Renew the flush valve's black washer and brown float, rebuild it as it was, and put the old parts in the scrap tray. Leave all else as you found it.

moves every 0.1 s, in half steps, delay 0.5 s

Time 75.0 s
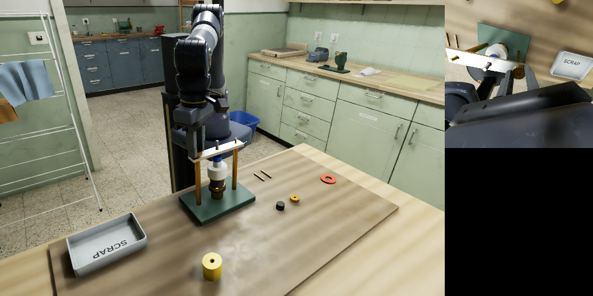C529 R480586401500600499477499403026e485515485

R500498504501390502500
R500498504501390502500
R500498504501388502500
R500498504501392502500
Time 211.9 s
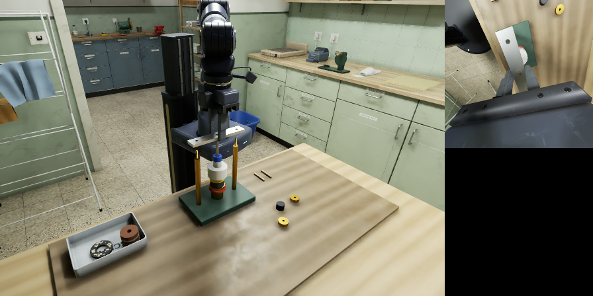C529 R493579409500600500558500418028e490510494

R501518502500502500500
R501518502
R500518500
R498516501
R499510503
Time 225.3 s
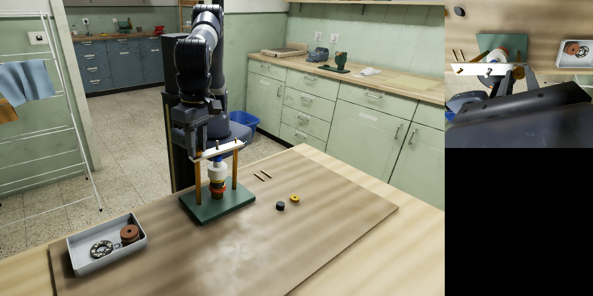C529 R480585401500600500424500436026e485515484

R500500500500416500500
R499498503500394500500
R499498503500390500500
R501498502500390500500
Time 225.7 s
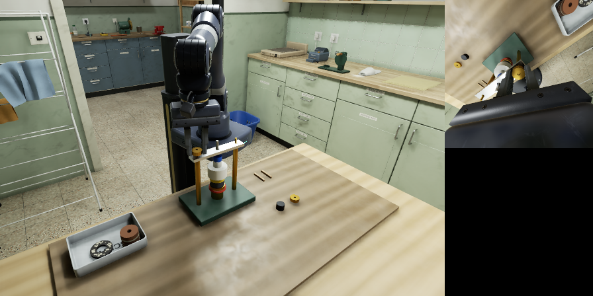C529 R480585400500600500402500479029e485515484

R501498502500392500500
R501498502500390500500
R498498501500390500500
R498498501500388500500
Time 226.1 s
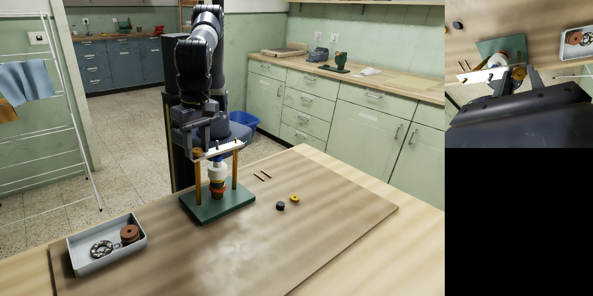C529 R481586400500600500441500420038e485515484

R500500500500390500500
R501500502500390500500
R501500502502388499500
R499498503500390500500
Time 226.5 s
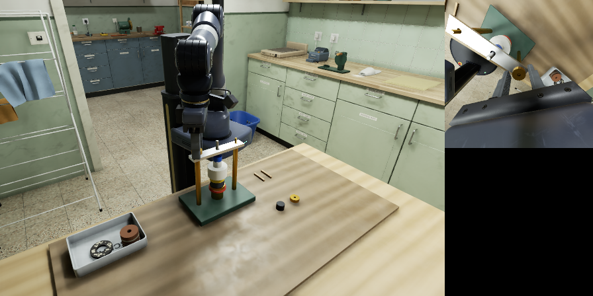C529 R481586400500600500519500402038e485515484

R498500501500388500500
R501498502500390500500
R500500500500390500500
R501498502500390500500
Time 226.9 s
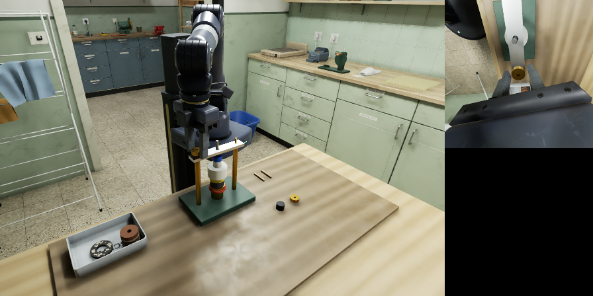C529 R481586400500600500585500448038e485515484

R499498503500388500500
R501498502500392500500
R500500500500390500500
R500500500500390500500
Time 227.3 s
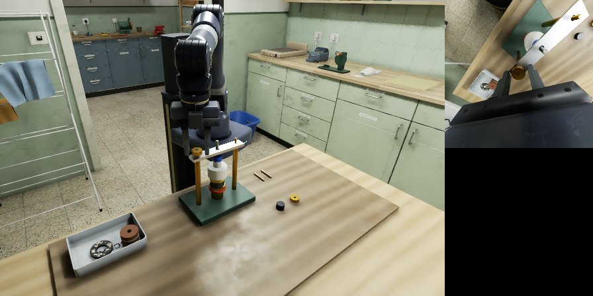C529 R481586400500600500596500528038e485515485

R498498501500390500500
R499498503500388500500
R499500503500390500500
R501500502500388500500
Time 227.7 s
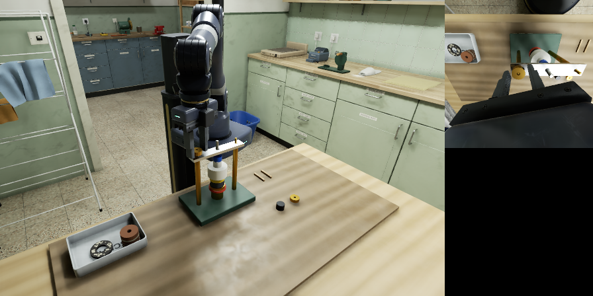C529 R481586400500600500544500590038e485515484

R501498502500390500500
R501498502500390500500
R498498501500396500500
R498500501500436500500
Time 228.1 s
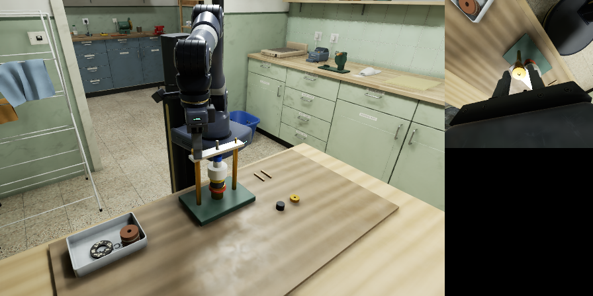C529 R481586400500600500463500593038e485515484

R501500502500478500500
hold
R501498502500500500479
R498498501
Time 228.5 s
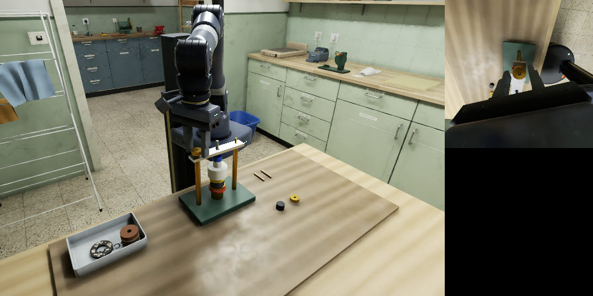C529 R481586400500600500407500537038e485516484

hold
hold
hold
R501500502497500499492
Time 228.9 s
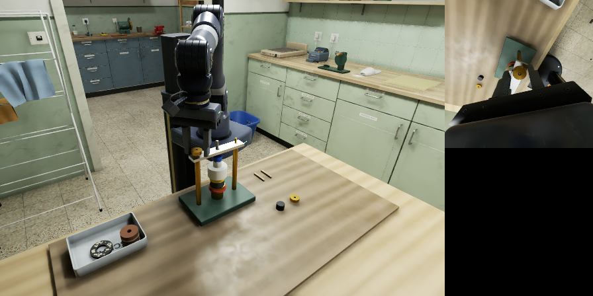C529 R481586400500600500404500527034e485516484

hold
R501500502500500500500
hold
hold
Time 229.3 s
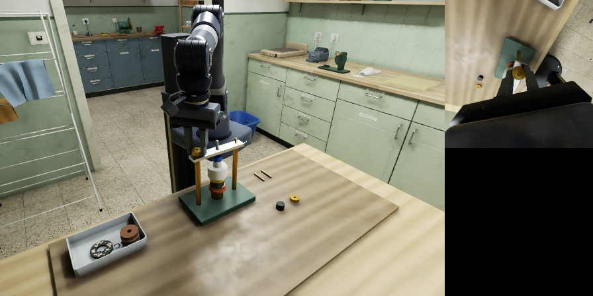C529 R480586400500600500404500527025e485516484

R501500502500546500500
R501500502500592500500
R501500502500610500500
R501500502500610500500
R499500503500610500500
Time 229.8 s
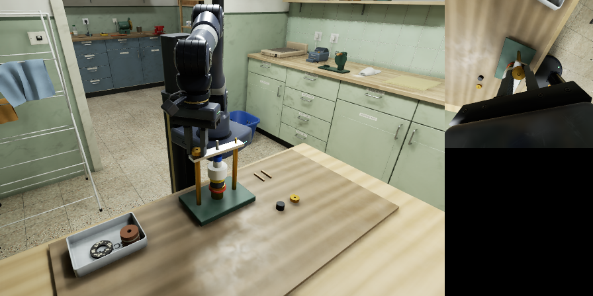C529 R480586400500600500404500527025e485515484

R499500503500608500500
R499500503500610500500
R499500503500610500500
R501500502500612500500
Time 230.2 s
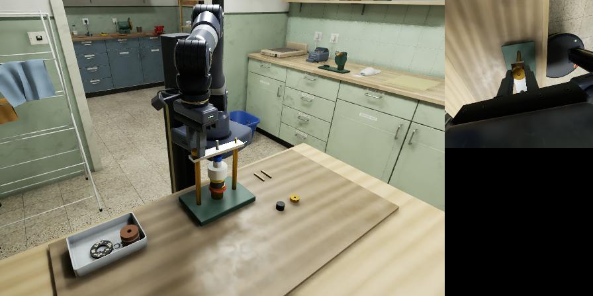C529 R480586401500600500449500586025e485515484

R502500503500610500500
R502500503500610500500
R502500503500610500500
R502500503500608500500
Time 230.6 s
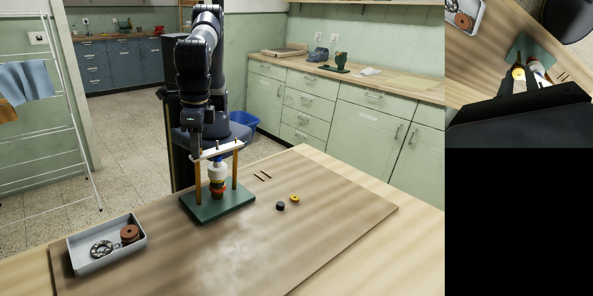C529 R480586401500600500528500596025e485515484

R502500503500608500500
R502500503500612500500
R502500503500610500500
R504500502500608500500
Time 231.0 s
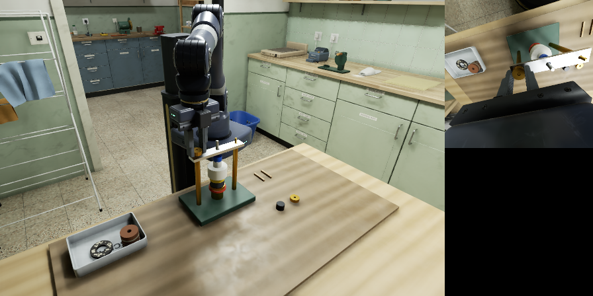C529 R480586401500600500590500544025e485515485

R504500502500610500500
R504500502500610500500
R503500501500610500500
R503500501500610500500
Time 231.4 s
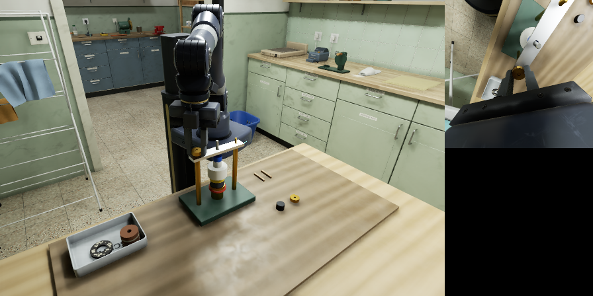C529 R480586401500600500593499464025e485515485

R503500501500610500500
R503500501500612500500
R503500501500610500500
R503500501500608500500
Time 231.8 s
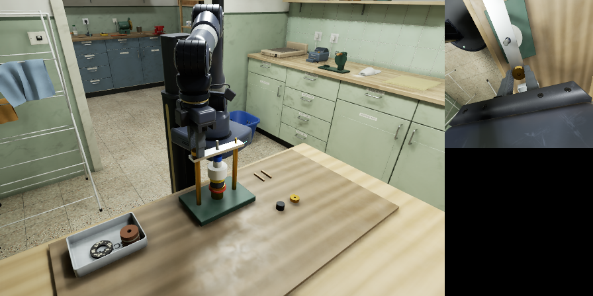C529 R481586401500600500536499407025e485515485

R503500501500608500500
R503500501500610500500
R500500500500604500500
R500500500500566500500
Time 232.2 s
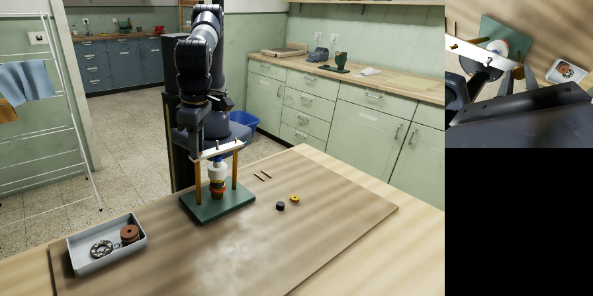C529 R480586401500600500456500410025e485515485

R503500501500522500513
R503500501500464500500
R501498502500414500500
R498498501500394500500
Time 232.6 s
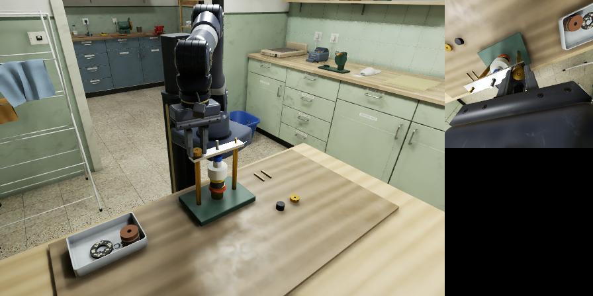C529 R480586400500600500405500470025e485515484

R499498503500388500500
R499498503500388500500
R499498503500390500500
R498500501500390500500
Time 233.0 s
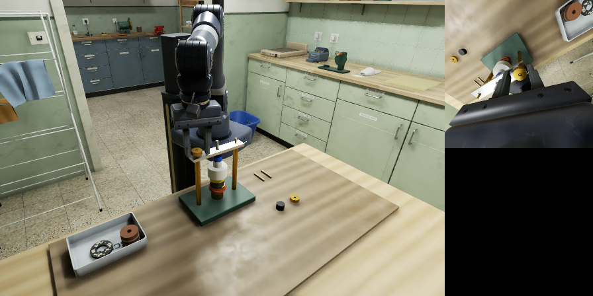C529 R481586400500600500413500451038e485515484

R498500501500390500500
R501500502500392500500
R501498502500390500500
R501498502502388499500
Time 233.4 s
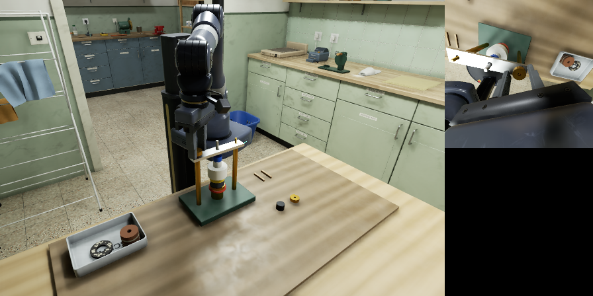C529 R481586401500600500478500402038e485515485

R498500501500390500500
R498500501500390500500
R501498502500390500500
R501498502500392500500
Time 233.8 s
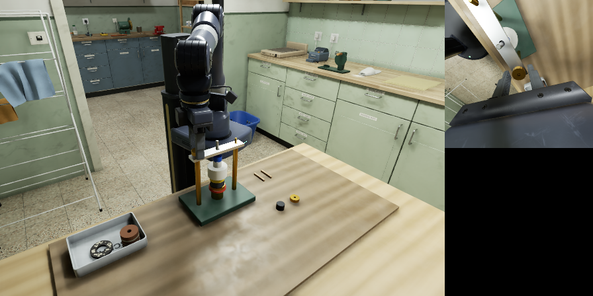C529 R481586401500600499557499418038e485515485

R501498502500390500500
R499500503500390500500
R500500500500390500500
R500498500500390500500
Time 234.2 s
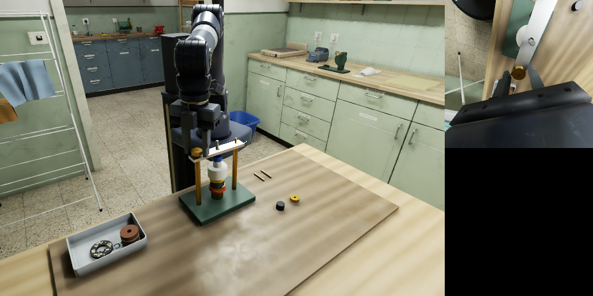C529 R481586401500600500599500487038e485515485

R501498502500390500500
R499498503500388500500
R499500503500388500500
R498500501500390500500
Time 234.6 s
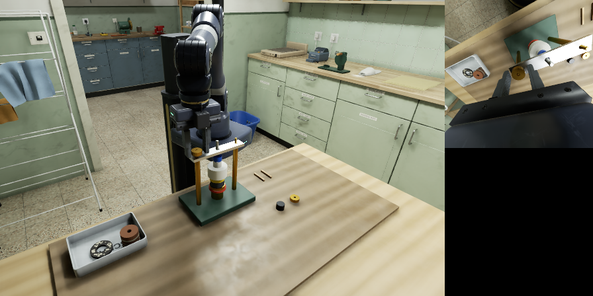C529 R481586401500600500576500564038e485515484

R500498500500390500500
R500498500500390500500
R501500502500388500500
R501500502500390500500
